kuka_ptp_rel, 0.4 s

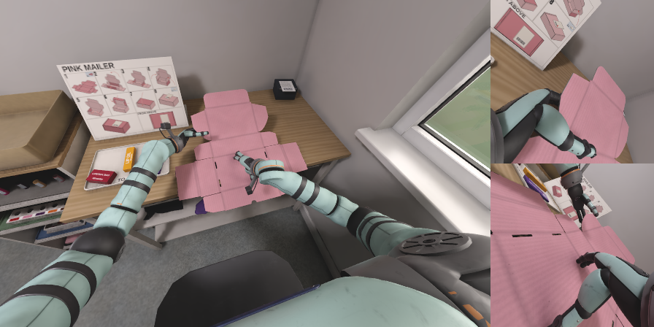R joints 22 34 -35 113 27 -70 51, 488 -140 814, 26 0 -97, 91 34 24, 81, tips 12 -23 96, 18 101 97, 3 103 97. L joints 47 12 -21 62 81 -39 72, 649 -16 909, 11 -99 -4, -87 -11 47, 71, tips 13 2 105, 17 -81 105, 3 -81 105. Torso joints 252. Base. Camera 127 -22 1369, 56 -19 -80, -28 -96 3

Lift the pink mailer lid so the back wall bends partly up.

R: PTP_REL {A1 5.72, A2 -0.26, A3 0.72, A4 -5.01, A5 16.65, A6 -9.60, A7 0.08}
R: SET_middle({middle_x 0.9, middle_y -0.8, middle_z 1.0})
L: PTP_REL {A1 -1.56, A2 1.39, A3 -0.66, A4 5.72, A5 -2.29, A6 -0.85, A7 1.78}
L: GRIP(71.2)
